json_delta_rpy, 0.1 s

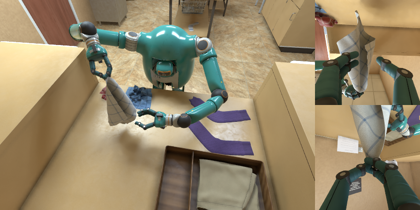R 531 -184 419, 69 49 -53, -58 82 0, 0, tips 0 0 142, 12 1 144, -12 1 144. L 554 -55 172, 4 -99 -11, 100 4 1, 41, tips 0 30 146, 12 -28 147, -12 -29 147. Base. Camera 1015 179 878, -62 -17 -77, -21 98 -5

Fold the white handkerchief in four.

{"left": {"grip": 0.32}}
